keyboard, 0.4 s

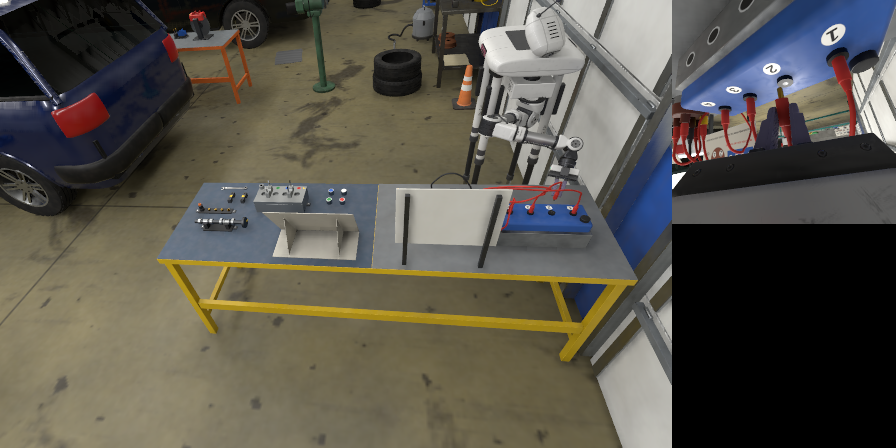R 885 1135 1270, -35 71 -62, 87 1 -49, 16. Base. Camera 1356, -7 69 72, 100 10 0

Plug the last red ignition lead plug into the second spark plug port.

> a13 f8 s31 k6 q1 j5 x16
